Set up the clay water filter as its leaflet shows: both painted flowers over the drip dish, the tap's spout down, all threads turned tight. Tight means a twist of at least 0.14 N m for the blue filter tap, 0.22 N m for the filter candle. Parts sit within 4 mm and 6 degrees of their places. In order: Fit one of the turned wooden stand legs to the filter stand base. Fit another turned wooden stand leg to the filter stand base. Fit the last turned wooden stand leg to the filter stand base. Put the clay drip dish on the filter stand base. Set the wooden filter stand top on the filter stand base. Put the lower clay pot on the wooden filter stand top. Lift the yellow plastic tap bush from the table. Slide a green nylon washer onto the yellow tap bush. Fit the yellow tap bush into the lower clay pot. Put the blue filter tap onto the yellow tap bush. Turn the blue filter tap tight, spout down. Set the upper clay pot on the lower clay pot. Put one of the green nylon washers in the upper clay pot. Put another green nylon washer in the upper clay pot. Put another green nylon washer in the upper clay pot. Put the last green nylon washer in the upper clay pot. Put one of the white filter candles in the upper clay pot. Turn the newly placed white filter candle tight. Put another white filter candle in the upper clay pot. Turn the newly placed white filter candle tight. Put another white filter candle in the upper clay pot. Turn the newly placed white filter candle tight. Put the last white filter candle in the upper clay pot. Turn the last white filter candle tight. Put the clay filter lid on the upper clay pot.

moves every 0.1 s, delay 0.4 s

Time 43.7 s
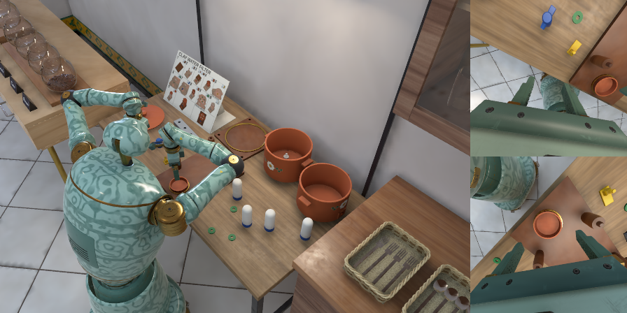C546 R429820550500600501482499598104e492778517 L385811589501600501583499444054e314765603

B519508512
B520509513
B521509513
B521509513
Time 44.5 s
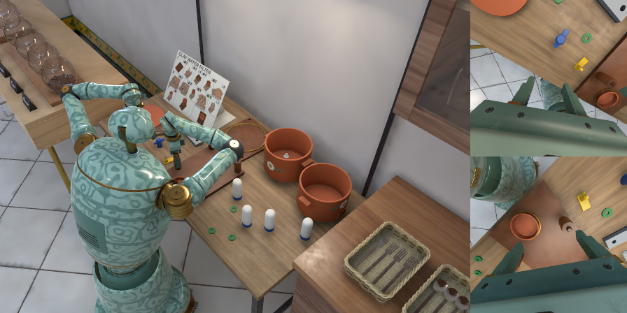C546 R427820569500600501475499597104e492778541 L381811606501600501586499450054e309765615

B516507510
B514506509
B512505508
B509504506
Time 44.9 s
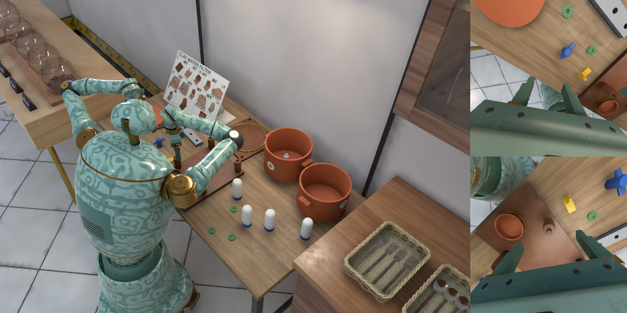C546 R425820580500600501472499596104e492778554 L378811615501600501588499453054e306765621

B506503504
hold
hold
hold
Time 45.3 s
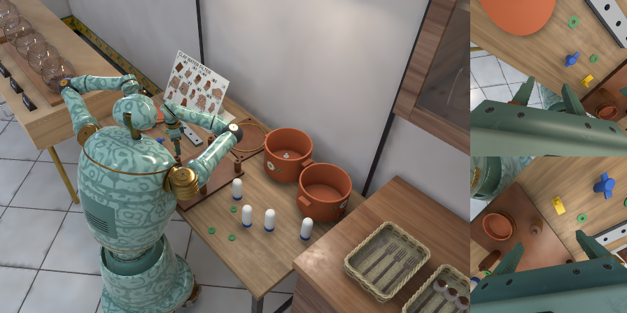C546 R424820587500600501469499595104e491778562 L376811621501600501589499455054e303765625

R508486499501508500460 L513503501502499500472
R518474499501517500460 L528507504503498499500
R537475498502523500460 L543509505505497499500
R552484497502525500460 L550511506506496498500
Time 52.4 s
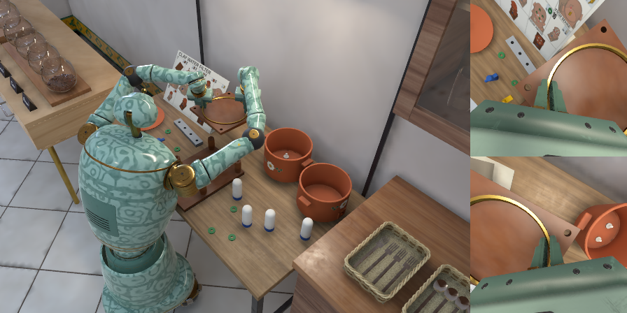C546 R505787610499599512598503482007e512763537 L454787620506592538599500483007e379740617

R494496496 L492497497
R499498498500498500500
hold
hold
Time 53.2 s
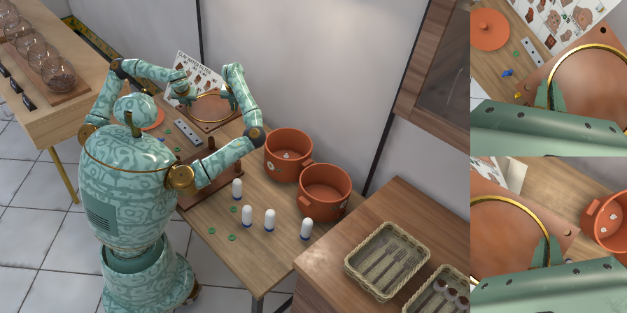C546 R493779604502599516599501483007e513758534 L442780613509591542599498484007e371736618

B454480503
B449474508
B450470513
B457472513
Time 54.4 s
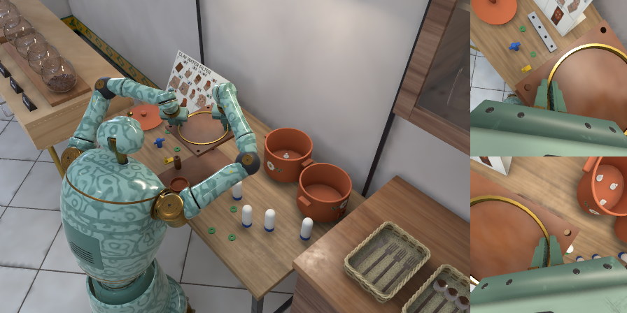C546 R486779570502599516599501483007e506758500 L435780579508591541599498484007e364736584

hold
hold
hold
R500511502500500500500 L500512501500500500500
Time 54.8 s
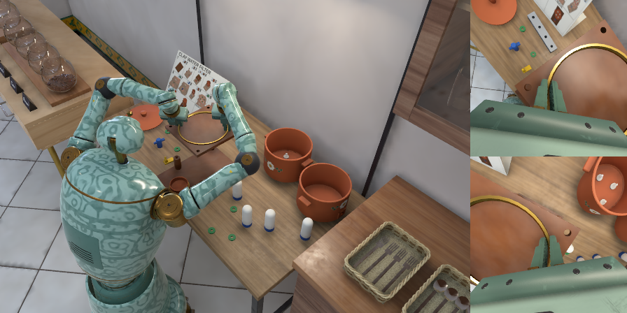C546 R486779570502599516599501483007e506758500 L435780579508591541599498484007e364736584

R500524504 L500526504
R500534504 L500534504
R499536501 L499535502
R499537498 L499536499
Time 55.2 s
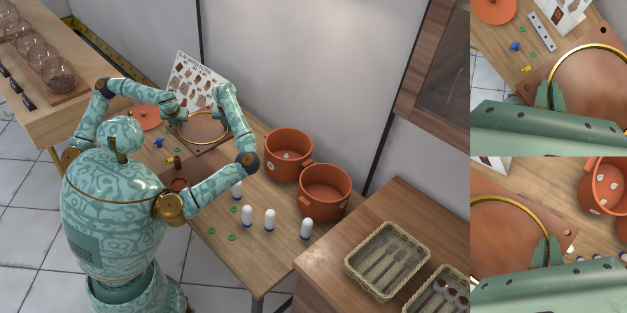C546 R486781570502599517598501482007e506760500 L435782579509591541599498484007e364737585

R499538499 L499538499
R499537499 L499538500
R498536499 L499537500
R498533499 L499533500
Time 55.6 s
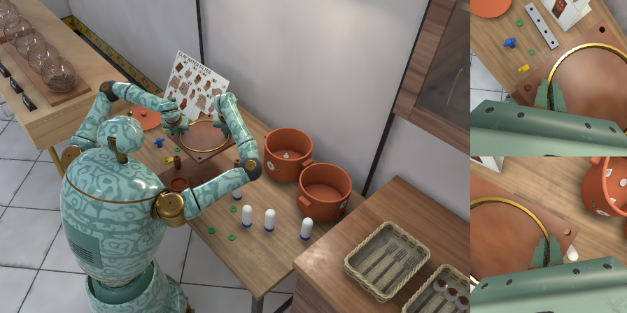C546 R486796572502599517598501481007e509770499 L435797580509591541599498483007e366745590

R498527499 L499526500
R498516499 L499515499
Re500507500 L499504499
hold
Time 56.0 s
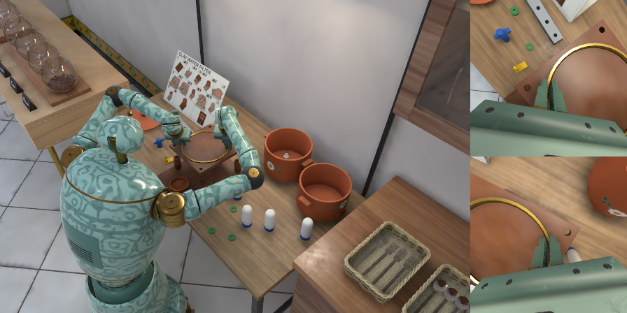C546 R486812572502599516598501481007e511780498 L435813580509591541599498483007e368754593

R499498499
R499500499 L500500500501499500500
R499507498502498500500 L500509499503499500500
R499514497504498501500 L500518498504499501500
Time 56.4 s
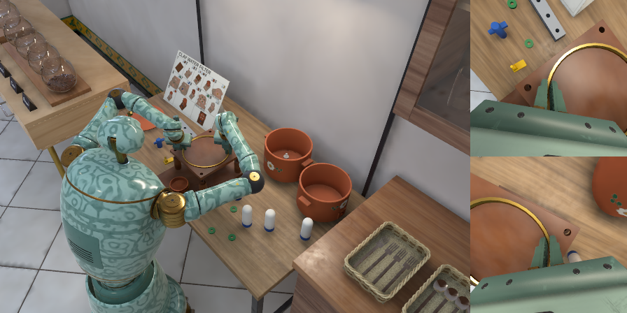C546 R486816572502599516598501481007e511783498 L435818580509591541599498483007e369757594

R499516497 L500520498503499501500
R499514498 L500515499
R498510499501499500500 L499507500
R499507499
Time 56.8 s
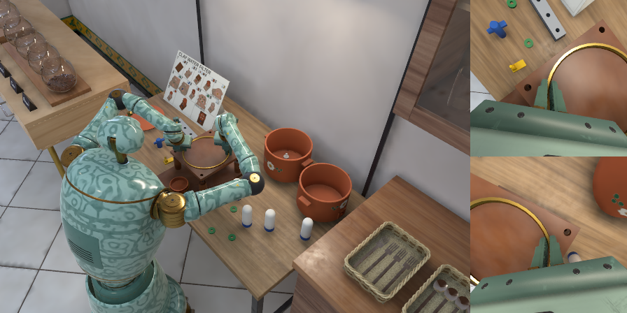C546 R487820572502598519598501481007e512786496 L435822579508590544599499484007e371759594

R499504498500498500500 L500500500
hold
R498499499
hold
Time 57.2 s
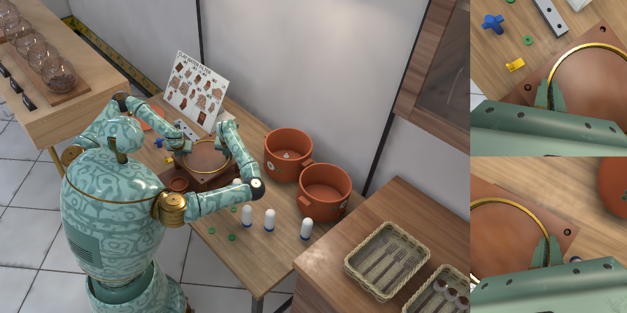C546 R487825572502598521598502481007e512790495 L435826579508589544599499484007e372761594

R498500499500498500519 L499499500501500500519
hold
hold
L500499500500499500500
hold
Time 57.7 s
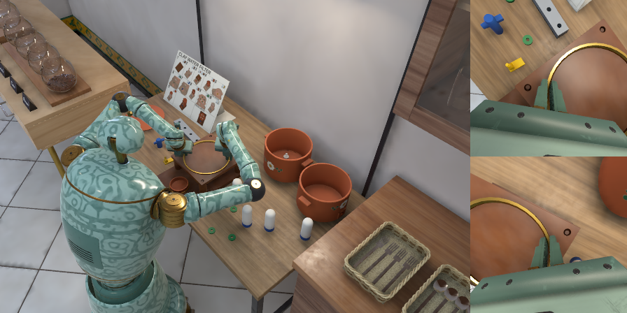C546 R487826571502598521598502481008e512790494 L435826579508589544599499484007e372761594

hold
hold
R502486500 L499489499
R508473499499499499500 L499480499
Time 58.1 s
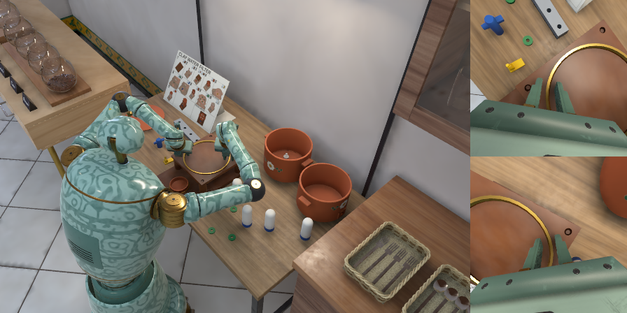C546 R486826571502598521598502482026e512790494 L435826579508589545599500484026e372761593

R524469496498498497500 L499483499
R542474492497497496500
R553480488496495496500 L501499500
R556483484496495495500
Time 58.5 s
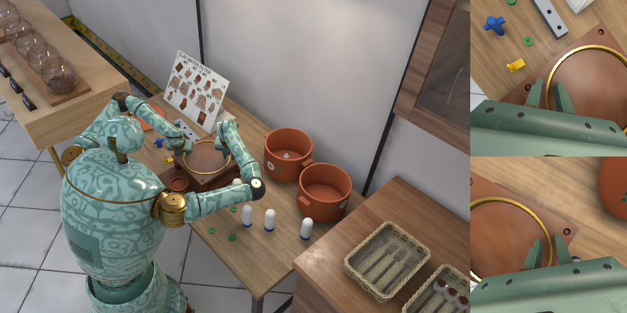C546 R488821571502598520599502483026e512787495 L435822579508589545599499484026e372759593

R556485479496495496500
R555487476495495497500
R553490472494495498500
R550491468495495498500
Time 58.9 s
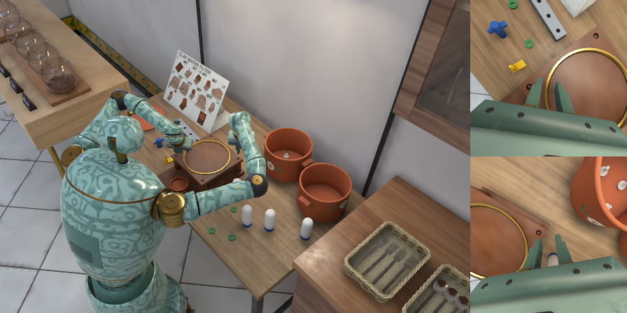C546 R508812567507599515599495489026e514778489 L435821579507589545599500484026e371758593

R548493465495494500500
R546494462495494501500
R543497459496494502500
R540499456496495502500
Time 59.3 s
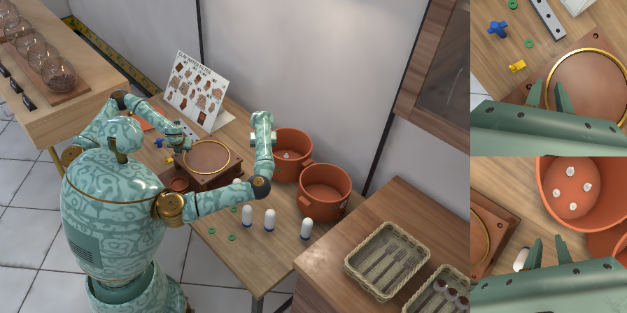C546 R531807556509599509600492498026e516772481 L435821579507589545599500484026e371758593

R536502454497495503500
R531506456498494504500
R524510462499495504500
R516513471499496503500
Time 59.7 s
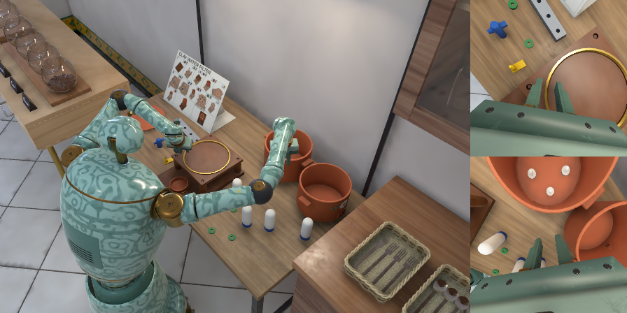C546 R550806539505600504600495507026e517769473 L435821579508589545599500484026e371758593

R508509484
hold
hold
hold
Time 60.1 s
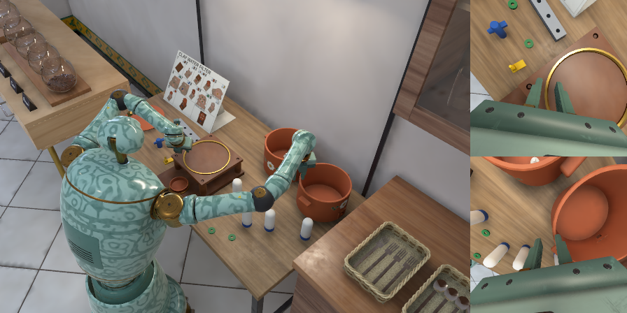C546 R561810523499600502599501514026e517771466 L435821579507589545599500484026e371758593

R501510500499500500508
R503521501
R503527501500499499500
R502527500
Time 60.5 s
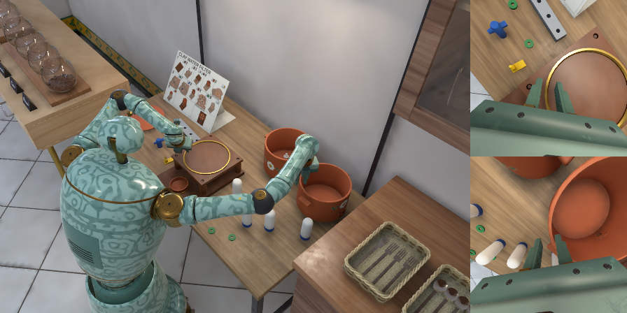C546 R562811522499600502599501515026e518771466 L435821579507589545599500484026e371758593

R501526499
R500526500
R499526500
R499523500
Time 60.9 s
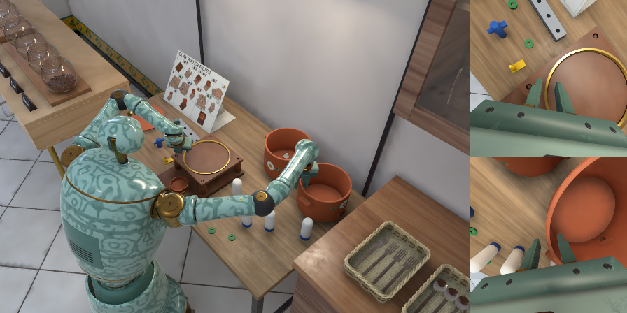C546 R563822522500600501599500515034e518776465 L435821579507589545599500484026e371758593

R500514499
hold
hold
hold
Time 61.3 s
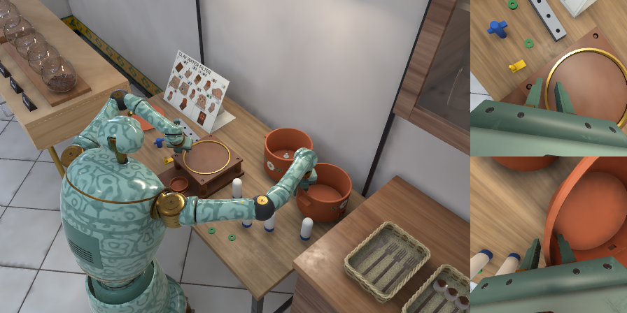C546 R563833523500600501599500516034e518780465 L435821579507589545599500484026e371758593

R500499500500500500466
hold
R499499500
hold
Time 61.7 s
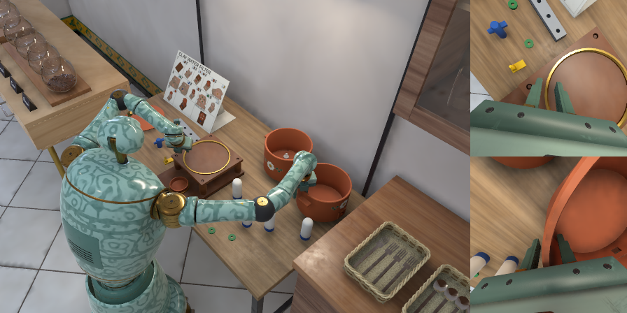C546 R563834523500600501599500515034e518781465 L435821579507589545599500484026e371758593

hold
hold
R499485499 L490492505
R499470499 L480485512
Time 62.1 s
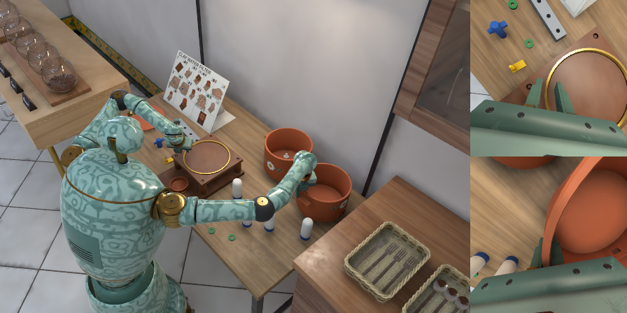C546 R563834523500600501599500517009e518781465 L435821579507589545599500484026e371758593

R499455500 L470477517
R502447501 L463474520
R503437502 L463473520
R503439502 L466475519
R503443502 L471479516
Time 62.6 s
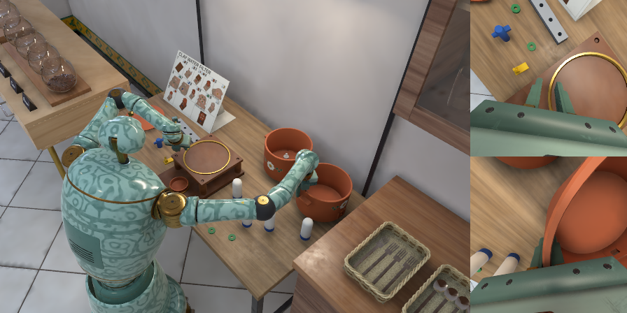C546 R562829522492600500598508516009e518777468 L431817583507589545599500484026e363754595

R503449500 L477484512
R502453501 L486491507
R502460501 L493496502
R502472501
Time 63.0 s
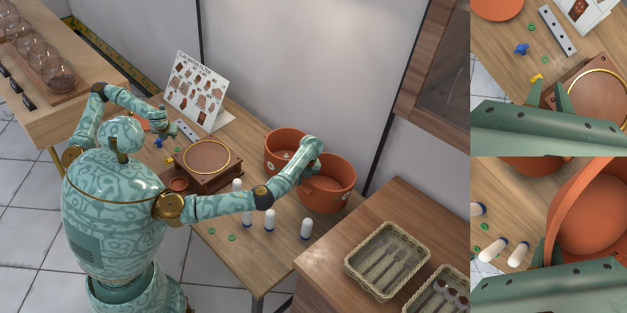C546 R562808522493600500599507516008e517767471 L417806591508589545599499484026e345749598

hold
hold
R502491500
hold
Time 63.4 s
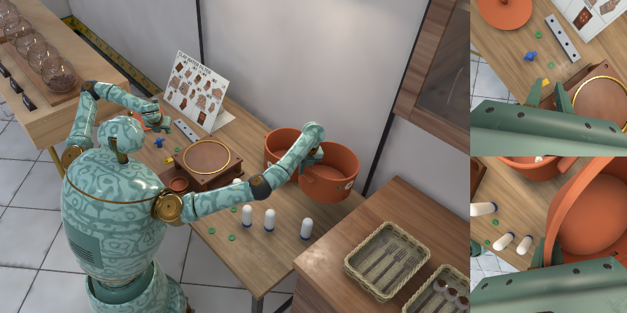C546 R562794522493600501599507515008e514760475 L412803594507589545599500484026e341748598

hold
hold
L497499499
L496499498
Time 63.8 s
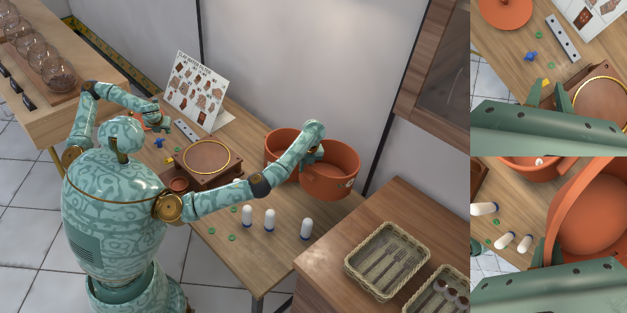C546 R562793522493600501599507516008e514760475 L412803594507589545599500484026e341748598

hold
hold
hold
R501487499 L498495499
R501479498e497486492 L497487498501500499500e498494498
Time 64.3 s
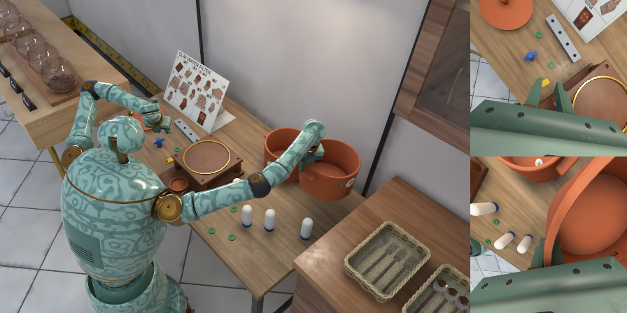C546 R562793523493600501599507516008e514760475 L412803594507589545599500484026e341748598

R500470498501500492500e493473493 L497479498e497486495
R500465498e490466496 L496474498e496480493
R502468499e491470500 L497477498e497482493
R504476501e492475502 L499483500e498485495
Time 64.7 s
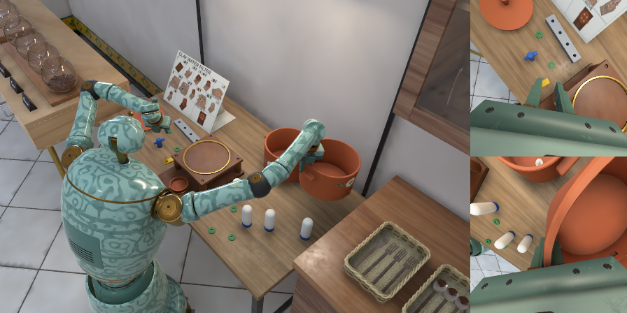C546 R562792522493600501598507516008e514758475 L412801594507589545599500484026e341747597

R504484502499500493500e494483501 L499491501e499492498
R503490501e498492497 L498498500499500500500
hold
R504490501500500490500
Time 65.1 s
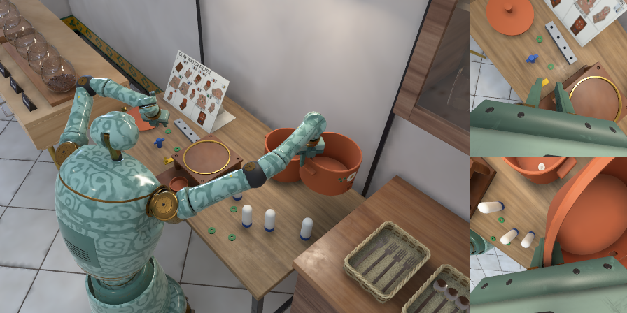C546 R562782522493600502599506516008e510746478 L412792593508589546599499484026e340739594

R504489500501500489500
R502488499501500489500
R498486504500502493500 L497498499
R494481513500506497500
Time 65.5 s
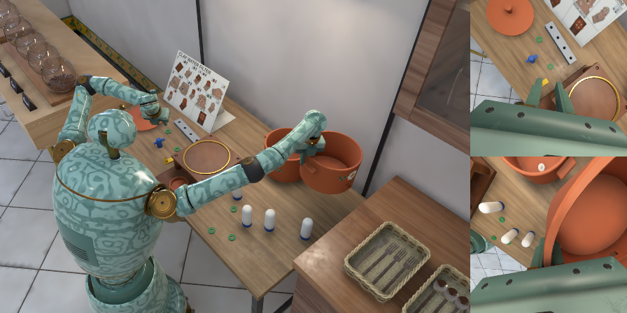C546 R562782523494600500599506515008e509745479 L412792594507589545599500484026e340740594

R489478526499509496500
R485478534498512492500
R481479539498514490500
R479482539498514490500
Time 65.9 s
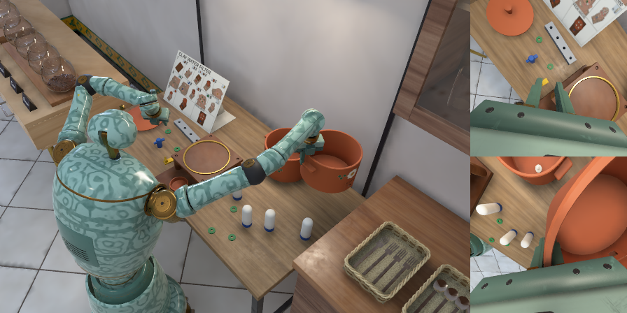C546 R561780525494600501599506511008e508744480 L412792594507589545599500484026e339739594

R477486538497514491500
R476488537497514491500
R475489536498514490500
R473490535498514490500
